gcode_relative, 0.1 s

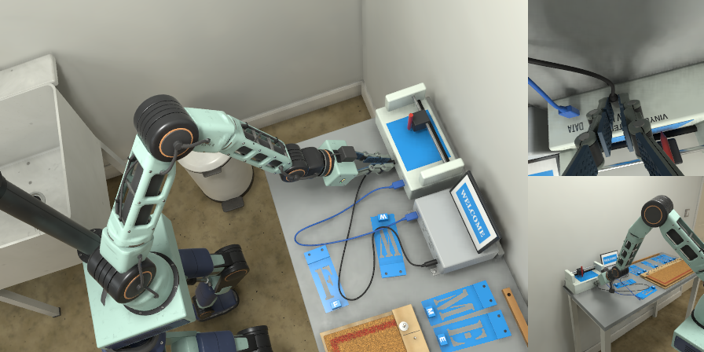R 659 106 47, 79 -3 -62, 3 100 -1, 11. Camera 420 -393 1301, -4 42 -91, 94 -30 -18

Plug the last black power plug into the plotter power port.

G91 G1 X2.6 Y0.0 Z0.5 A0.0 B0.0 C0.0 S0.0
